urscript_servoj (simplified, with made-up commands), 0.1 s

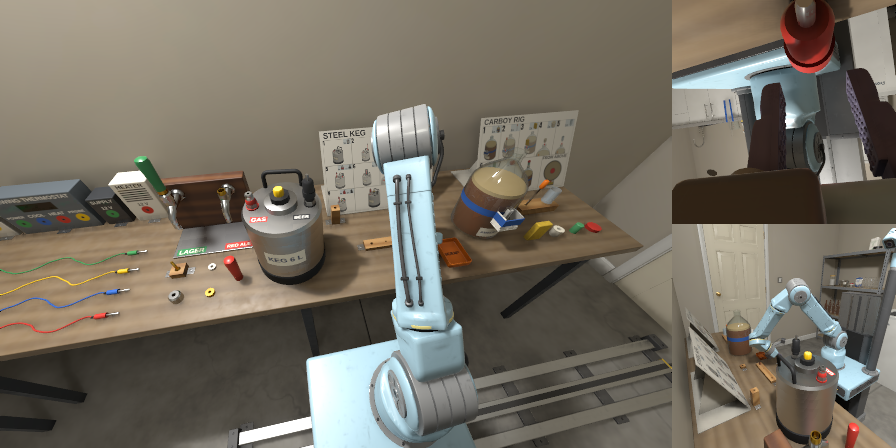R joints -2 41 -30 114 -17 88 -46, 363 -126 54, -69 18 -70, -26 -97 0, 36. Torso joints 396. Camera 19 169 633, 67 -13 -73, -19 -98 0
servoj([-0.0273, 0.7163, -0.5174, 1.9974, -0.2978, 1.5397, -0.8109])
rq_move(127)
set_torso([0.396])

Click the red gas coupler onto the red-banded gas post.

servoj([-0.0147, 0.7520, -0.5091, 1.9951, -0.2699, 1.4976, -0.8049])
